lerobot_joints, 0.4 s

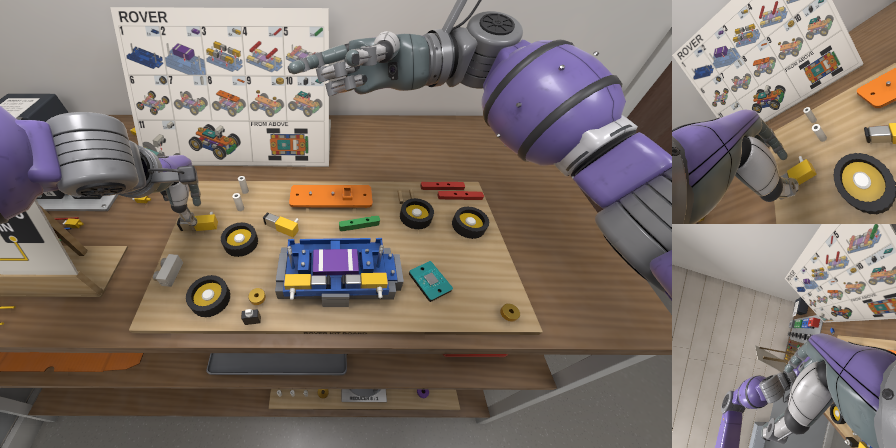R joints 97 25 -54 63 143 -76 36, 542 13 1103, -72 67 20, 58 73 -35, 52, tips 15 1 124, 15 92 125, 7 44 75, -10 41 66. L joints 132 59 -121 114 47 -56 81, 542 247 861, 0 0 -100, -99 -13 0, 17, tips 15 -24 124, 15 -69 126, 6 -43 74, -10 -40 66. Torso joints 380. Base. Head 0 50. Camera 179 0 1255, 64 0 -77, 0 -100 0
{"right_j1.pos": 97.3, "right_j2.pos": 25.4, "right_j3.pos": -53.9, "right_j4.pos": 62.7, "right_j5.pos": 143.3, "right_j6.pos": -76.3, "right_j7.pos": 36.5, "right_grip.pos": 54, "right_thumb_x.pos": 14.9, "right_thumb_y.pos": 1.2, "right_thumb_z.pos": 124.2, "right_index_x.pos": 14.6, "right_index_y.pos": 92.4, "right_index_z.pos": 125.1, "right_middle_x.pos": 6.6, "right_middle_y.pos": 43.5, "right_middle_z.pos": 74.6, "right_ring_x.pos": -9.9, "right_ring_y.pos": 40.5, "right_ring_z.pos": 65.9, "left_j1.pos": 131.5, "left_j2.pos": 59.3, "left_j3.pos": -121.0, "left_j4.pos": 114.3, "left_j5.pos": 46.6, "left_j6.pos": -55.7, "left_j7.pos": 81.0, "left_grip.pos": 17, "left_thumb_x.pos": 15.0, "left_thumb_y.pos": -24.4, "left_thumb_z.pos": 124.4, "left_index_x.pos": 15.5, "left_index_y.pos": -69.4, "left_index_z.pos": 125.7, "left_middle_x.pos": 6.3, "left_middle_y.pos": -43.0, "left_middle_z.pos": 73.6, "left_ring_x.pos": -9.6, "left_ring_y.pos": -40.5, "left_ring_z.pos": 65.6, "t1.pos": 379.9, "forward.pos": 0.0, "left.pos": 0.0, "turn_left.pos": 0.0, "pan.pos": 0.1, "tilt.pos": 50.1}

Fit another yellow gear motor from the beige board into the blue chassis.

{"right_j1.pos": 97.3, "right_j2.pos": 25.4, "right_j3.pos": -54.0, "right_j4.pos": 62.7, "right_j5.pos": 143.3, "right_j6.pos": -76.3, "right_j7.pos": 36.4, "right_grip.pos": 53, "right_thumb_x.pos": 14.9, "right_thumb_y.pos": 1.3, "right_thumb_z.pos": 124.2, "right_index_x.pos": 14.7, "right_index_y.pos": 91.8, "right_index_z.pos": 125.0, "right_middle_x.pos": 6.6, "right_middle_y.pos": 43.9, "right_middle_z.pos": 74.1, "right_ring_x.pos": -9.9, "right_ring_y.pos": 40.6, "right_ring_z.pos": 65.4, "left_j1.pos": 127.5, "left_j2.pos": 58.4, "left_j3.pos": -121.0, "left_j4.pos": 112.6, "left_j5.pos": 42.7, "left_j6.pos": -53.6, "left_j7.pos": 82.9, "left_grip.pos": 8, "left_thumb_x.pos": 15.0, "left_thumb_y.pos": -30.7, "left_thumb_z.pos": 124.4, "left_index_x.pos": 15.5, "left_index_y.pos": -62.0, "left_index_z.pos": 125.7, "left_middle_x.pos": 6.7, "left_middle_y.pos": -43.5, "left_middle_z.pos": 73.5, "left_ring_x.pos": -9.5, "left_ring_y.pos": -40.5, "left_ring_z.pos": 65.7, "t1.pos": 379.9, "forward.pos": 0.0, "left.pos": -0.1, "turn_left.pos": 0.0, "pan.pos": 0.1, "tilt.pos": 50.0}
